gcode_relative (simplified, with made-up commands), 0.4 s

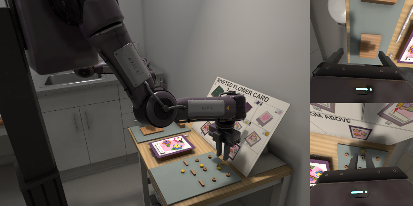R 483 -319 51, 0 0 -100, -6 -100 0, 22. L 457 124 87, 0 0 -100, -31 -95 0, 110. Base. Camera -127 -729 567, 55 75 -37, 79 -61 -6

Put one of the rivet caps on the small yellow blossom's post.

T1 G91 G1 X1.1 Y-6.3 Z-5.8
